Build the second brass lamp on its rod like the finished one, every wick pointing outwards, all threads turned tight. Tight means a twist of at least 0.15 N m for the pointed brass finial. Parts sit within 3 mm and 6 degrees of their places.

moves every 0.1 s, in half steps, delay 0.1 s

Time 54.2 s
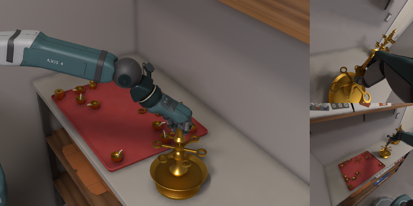C533 R519685493516595529589499454007t515530624i516559625m507545563e396624495

Rt499499500i500501500
Rt499496500i499502500
Rt499495500i499504500
R500500498t500486500i500515499m500499505
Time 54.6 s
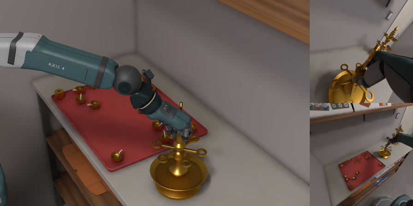C533 R518689493516595529589499454010t515529624i516562626m507545563e396624495

Rt500491500i500515499m500499504
Ri500510500m499499508
Rm499500506
Rm500500506
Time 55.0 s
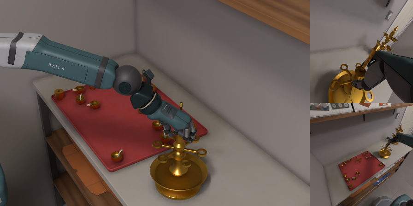C533 R518689493516595529589499454026t515518624i515576625m507543568e396624495

Ri500499500
Rm500500502
hold
hold
R495476495502502500500
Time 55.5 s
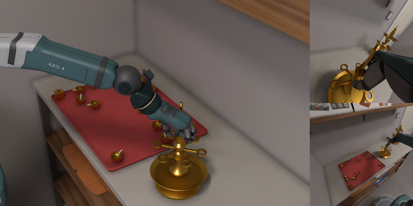C533 R518689493516595529589499454026t515518624i515575626m506543574e396624495

R487452486502504500500t500496500i500504500
R469444476502506499500
R455452474502508499500
R445470497
